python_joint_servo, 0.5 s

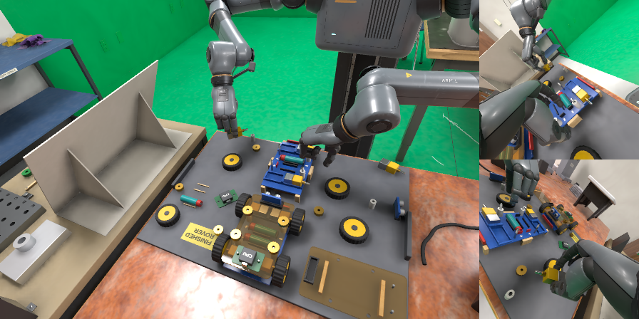R joints 9 85 -27 133 58 -48 26, 488 -248 98, -2 -1 -100, 87 49 -2, 8, tips 15 29 123, 25 62 125, 6 44 65, -13 41 58. L joints 49 51 -53 113 89 -61 -30, 492 16 93, -1 -4 -100, 1 100 -4, 26, tips 17 -17 124, 26 -76 125, 6 -43 73, -13 -40 65. Torso joints 594. Camera 991 162 595, -56 -45 -69, -53 84 -12
right.servo_j([0.165, 1.475, -0.470, 2.321, 1.020, -0.829, 0.462])
right.gripper.move(0.008)
right.move_thumb(0.015, 0.029, 0.123)
right.move_index(0.025, 0.062, 0.125)
right.move_middle(0.006, 0.044, 0.065)
right.move_ring(-0.013, 0.041, 0.058)
left.servo_j([0.850, 0.887, -0.924, 1.973, 1.549, -1.064, -0.523])
left.gripper.move(0.026)
left.move_thumb(0.017, -0.017, 0.124)
left.move_index(0.026, -0.076, 0.125)
left.move_middle(0.006, -0.043, 0.073)
left.move_ring(-0.013, -0.040, 0.065)
torso.move(0.594)

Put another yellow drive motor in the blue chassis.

right.servo_j([0.541, 1.290, -0.575, 2.125, 1.751, -1.187, -0.735])
right.gripper.move(0.000)
right.move_thumb(0.018, 0.044, 0.119)
right.move_index(0.024, 0.047, 0.120)
right.move_middle(0.006, 0.045, 0.064)
right.move_ring(-0.013, 0.041, 0.057)
left.servo_j([0.962, 0.909, -0.798, 1.754, 1.998, -1.650, -1.340])
left.gripper.move(0.027)
left.move_thumb(0.017, -0.016, 0.124)
left.move_index(0.026, -0.077, 0.125)
left.move_middle(0.006, -0.044, 0.074)
left.move_ring(-0.013, -0.040, 0.066)
